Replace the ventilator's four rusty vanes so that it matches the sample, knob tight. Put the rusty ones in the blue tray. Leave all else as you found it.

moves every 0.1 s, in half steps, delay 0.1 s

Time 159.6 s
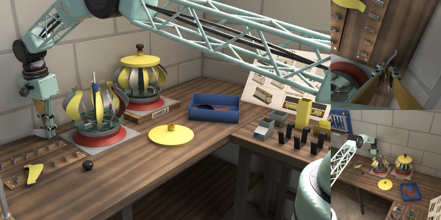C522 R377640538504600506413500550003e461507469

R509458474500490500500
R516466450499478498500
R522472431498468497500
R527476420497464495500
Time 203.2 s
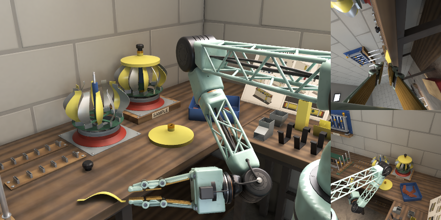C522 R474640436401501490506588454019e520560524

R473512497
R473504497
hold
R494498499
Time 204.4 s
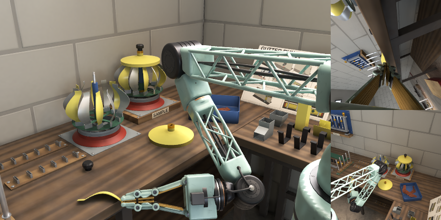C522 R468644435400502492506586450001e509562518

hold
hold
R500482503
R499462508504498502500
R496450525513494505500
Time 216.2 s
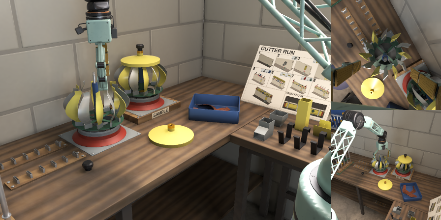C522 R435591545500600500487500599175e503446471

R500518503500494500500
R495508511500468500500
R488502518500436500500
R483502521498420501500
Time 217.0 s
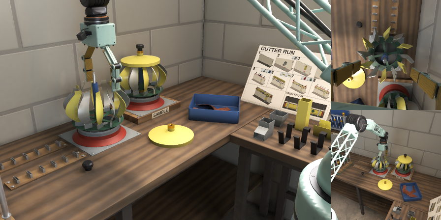C522 R431596550500600499427501568175e500453475

R475502506500420500500
R474502501501418502500
R473500497501418502500
R475498493501420502500
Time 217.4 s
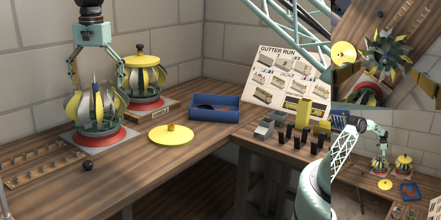C522 R426596552500600499402501522175e497456476

R475500488500420500500
R478500486500420500500
R480500485501420502500
R483502480501418502500
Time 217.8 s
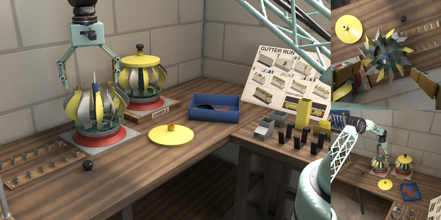C522 R420595550500600499410500456175e494458474

R485500479500418500500
R488500476500420500500
R492500474500420500500
R498500472500418500500
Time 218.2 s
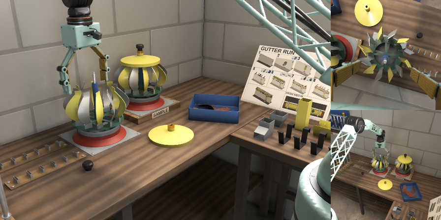C522 R417596545500600500451500413175e492457472

R500498473500418500500
R506498477498420501500
R509500474498420501500
R513502476499418498500
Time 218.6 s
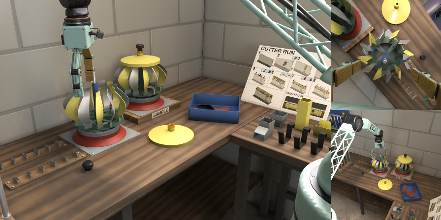C522 R417595540500600501509501400175e492454469

R516500477499418498500
R519498482500420500500
R523500484500420500500
R524498488499418498500
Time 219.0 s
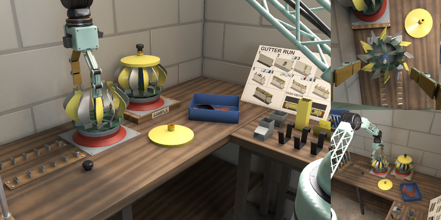C522 R420596535500600501564500423175e494449466

R523500491499418498500
R527500496499420498500
R526500499499420498500
R527500503499420498500
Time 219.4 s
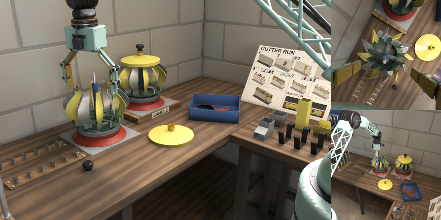C522 R425596533500600501596500473175e497446465

R527500508499418498500
R525498512500418500500
R522500511500424500500
R525500494499448498500
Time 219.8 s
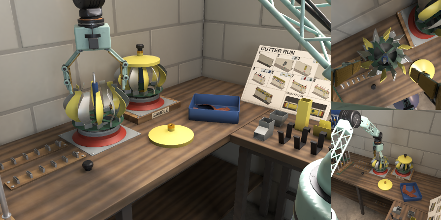C522 R431596534500600501595500532175e500444466

R527500479499474498500
R528498478500492500500
R529500489
R527500500
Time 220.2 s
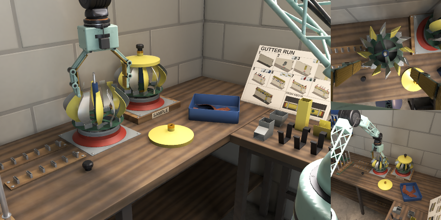C522 R436596532500600500583500555175e503440464

R524500503499504498500
R516500501
hold
hold
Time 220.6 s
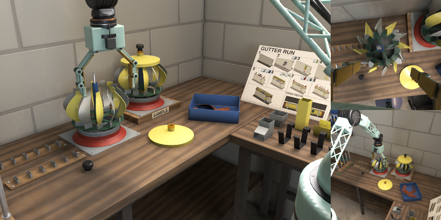C522 R441596532500600500584500554175e506438464

hold
R503484500
R510466500500504500475
R537452504500512500500
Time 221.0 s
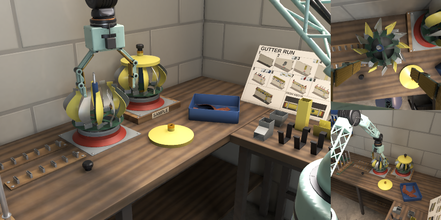C522 R441595532500600500584500554175e506438464

R563454507500520500460
R580462510498524501460
R583472510497526500460
R582492509499526498460
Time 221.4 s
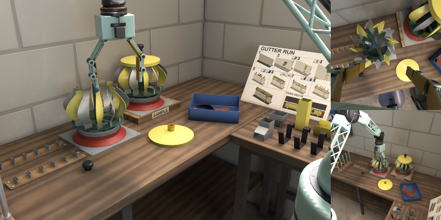C522 R452585533499600501590501543144e515429462

R579510508500526497460
R576536508500524497469
R573554510498522497464
R571572507498522497500
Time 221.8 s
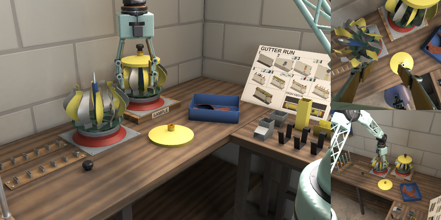C522 R469587535499600501597501525086e524425463

R569582508500522497478
R568586506502522499500
R566586507502522499487
R566584507500520497500
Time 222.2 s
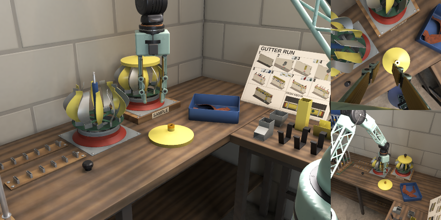C522 R483604536499600500600501509050e527430471

R563582507500520497500
R551564506502516499500
R536542502502510499500
R517518500
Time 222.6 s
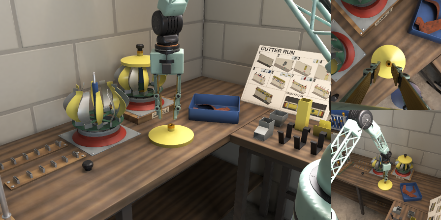C522 R495619537500600499600500496043e529437481

R506506501
hold
hold
R500510500
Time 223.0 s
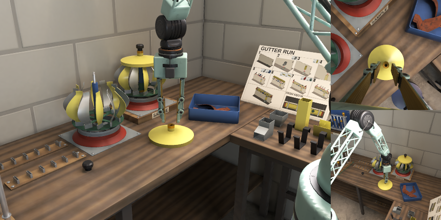C522 R498623537500600500600500494043e530438482

R502522499
R502536499
R500540497
R500534500
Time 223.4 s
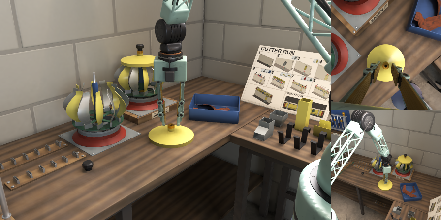C522 R499627537500600500600500494043e528441484

R500524500
R500510500
hold
hold
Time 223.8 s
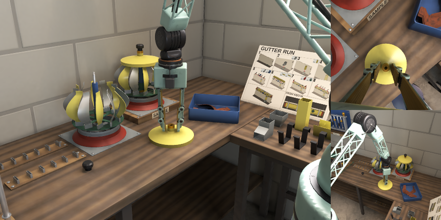C522 R499632537500600500600500494043e527445487

R500500500500502500472
hold
hold
hold
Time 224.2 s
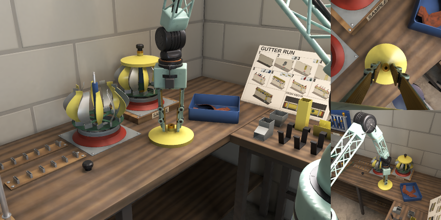C522 R499632537500600500600500493035e527444487

hold
hold
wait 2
R498484501
R498464501
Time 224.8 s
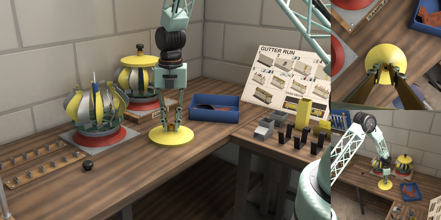C522 R499632537500600500600500493026e527444487

R496442501
R488430501
R481422501
R476416500
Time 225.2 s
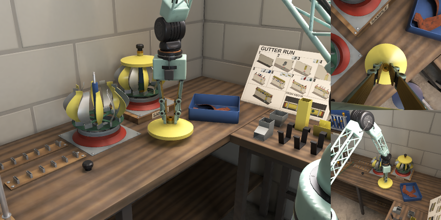C522 R497622537500600501600500493026e529438482

R472414502
R470412502
R470412502
R470414502
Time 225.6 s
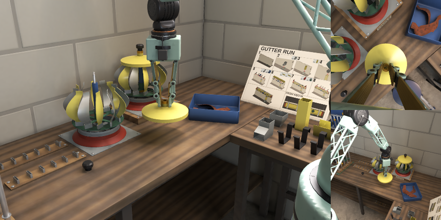C522 R492604538501600500600499493026e531429473

R468416503
R461420503
R452424502
R446430504
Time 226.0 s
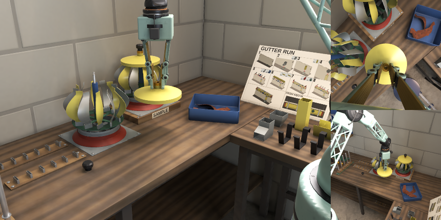C522 R485586538501600500600499493026e532422465

R440434505
R433440505
R427448505
R425452504
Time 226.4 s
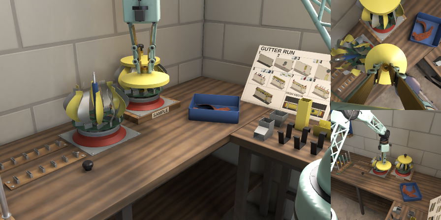C522 R472572539501600500600499493026e529421460

R420456505
R419460506
R419470506
R416480505
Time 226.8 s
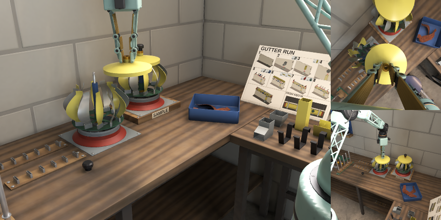C522 R456563540501600500600499493026e522424459

R411490506
R411498506
R417508504
R429514506
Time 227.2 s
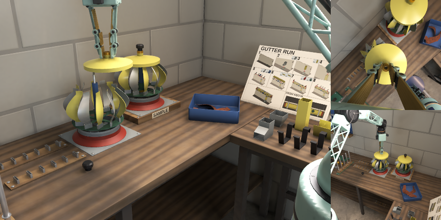C522 R438560541502600499600498493026e511432461

R449524504
R466532504
R484536501
R496530501
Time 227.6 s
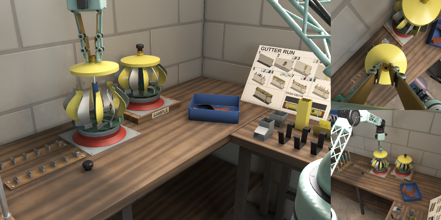C522 R426565542502600500600498493026e503440464

R502518499
hold
hold
hold
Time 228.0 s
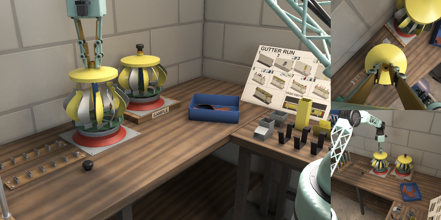C522 R426569543500600500600500493026e503441465

R502506499
R500512500
R500516500
R500518500
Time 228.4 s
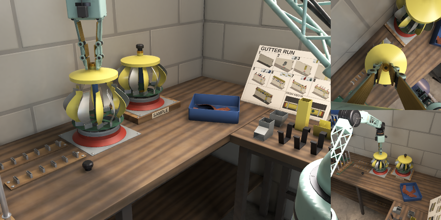C522 R426571543500600500600500493026e502441465

R500526500
R500532500
R500534500
R500528500
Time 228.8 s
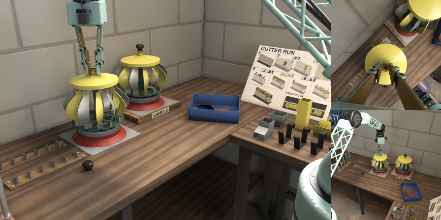C522 R426576542501600500600499493026e501443466

R500522500
R500516500
hold
R500502500
